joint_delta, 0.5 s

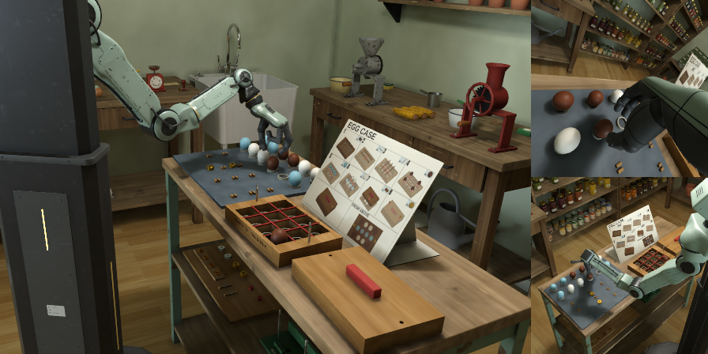R joints 41 32 81 -33 -93 55, 503 -501 104, 0 0 -100, -24 -97 0, 46, tips 19 24 148, 31 89 150, 8 89 150, -14 48 80. Torso joints 709. Base. Camera -1223 -587 674, 93 6 -37, 8 -100 4

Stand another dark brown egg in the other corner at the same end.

R496501482501514514500t500500500i500501500m500500500r500500500 B500500500
